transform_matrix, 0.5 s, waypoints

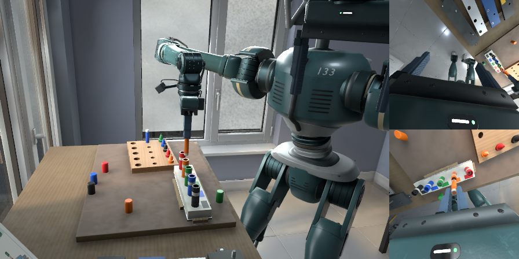R 353 -228 196, 1 -1 -100, -66 -75 0, 13. L 508 225 424, 0 0 -100, 0 -100 0, 110. Base. Camera 950 371 509, -68 -65 -34, -70 71 4
right matrix: 0.752 -0.659 0.005 0.353 -0.659 -0.752 -0.005 -0.228 0.007 0.000 -1.000 0.196; gripper: 0.013
left matrix: 1.000 0.001 0.001 0.508 0.001 -1.000 0.000 0.225 0.001 0.000 -1.000 0.424; gripper: 0.110
base: 0.000 0.000 0.000

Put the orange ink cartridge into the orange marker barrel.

right matrix: 0.753 -0.658 0.006 0.354 -0.658 -0.753 -0.005 -0.229 0.007 0.000 -1.000 0.175; gripper: 0.009
left matrix: 1.000 0.001 0.001 0.508 0.001 -1.000 0.000 0.226 0.001 0.000 -1.000 0.423
